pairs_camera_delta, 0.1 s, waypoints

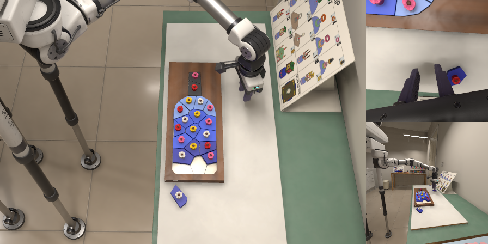R 189 -89 1406, 0 50 86, -27 -83 49, 28. Base. Camera 1246, 0 -50 -86

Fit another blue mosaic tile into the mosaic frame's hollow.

position x=+37 y=-48 z=+50 rotation rx=+0.3 ry=+9.2 rz=+15.2 | base forward=+0 left=+0 turn_left=+0.0
